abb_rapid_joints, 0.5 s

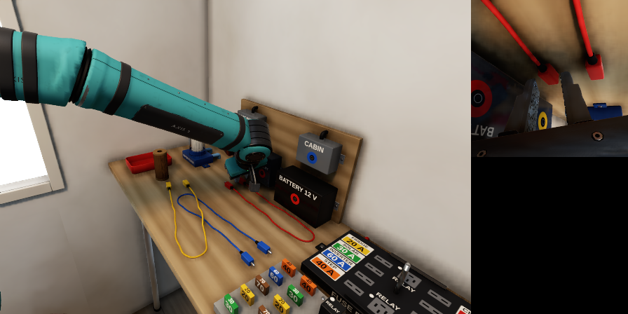R joints -15 5 111 43 55 -109, 672 294 27, 10 60 -79, -97 -11 -21, 26. Camera 441 -390 436, 26 86 -43, 96 -27 3
MoveAbsJ [-15.1,4.9,111.4,43.1,54.6,-108.5], vmax, fine, tool0;
g_MoveTo 26.0;

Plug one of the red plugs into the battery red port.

MoveAbsJ [-15.4,5.1,112.0,43.4,53.7,-108.5], vmax, fine, tool0;
g_MoveTo 0.0;
